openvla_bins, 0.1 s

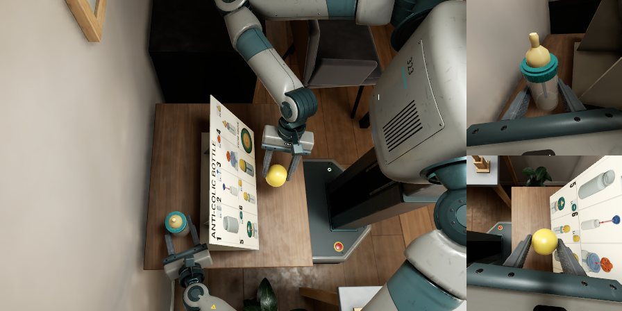R 129 55 935, -9 67 74, -99 -16 2, 60. L -173 216 993, -32 -59 74, 94 -31 15, 61. Base. Camera 1068, 4 -35 -94

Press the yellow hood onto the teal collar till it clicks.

119 125 113 128 128 128 103 128 128 128 128 128 128 109 128 128 128
